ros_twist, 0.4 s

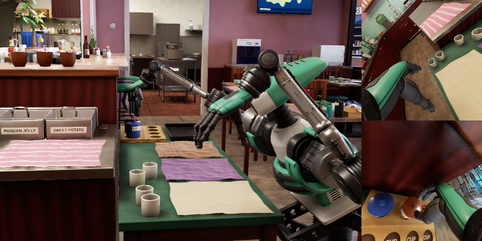R 677 -597 134, 0 2 -100, 94 -35 0, 36, tips 15 22 125, 24 72 125, 7 72 125, -10 40 66, -22 39 60. L 479 357 195, 1 0 -100, -100 0 -1, 96, tips 15 12 123, 21 -106 124, 4 -106 125, -13 -107 122, -28 -104 102. Base. Camera 717 1332 432, -13 -97 -18, -99 13 2

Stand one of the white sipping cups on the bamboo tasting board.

right_twist: {linear: {x: 0.000, y: 0.000, z: 0.004}, angular: {x: 0.00, y: 0.00, z: 0.00}}
right_gripper: {position: 0.036}
right_thumb: {thumb_x: 0.000, thumb_y: 0.000, thumb_z: 0.000}
right_index: {index_x: 0.000, index_y: 0.000, index_z: 0.000}
right_middle: {middle_x: 0.000, middle_y: 0.000, middle_z: 0.000}
right_ring: {ring_x: 0.000, ring_y: 0.000, ring_z: 0.000}
right_little: {little_x: 0.000, little_y: 0.000, little_z: 0.000}
left_twist: {linear: {x: 0.000, y: 0.000, z: 0.000}, angular: {x: 0.00, y: 0.00, z: 0.00}}
left_gripper: {position: 0.096}
left_thumb: {thumb_x: 0.000, thumb_y: 0.000, thumb_z: 0.000}
left_index: {index_x: 0.000, index_y: 0.000, index_z: 0.000}
left_middle: {middle_x: 0.000, middle_y: 0.000, middle_z: 0.000}
left_ring: {ring_x: 0.000, ring_y: 0.000, ring_z: 0.000}
left_little: {little_x: 0.000, little_y: 0.000, little_z: 0.000}
cmd_vel: {linear: {x: 0.000, y: 0.000}, angular: {z: 0.000}}
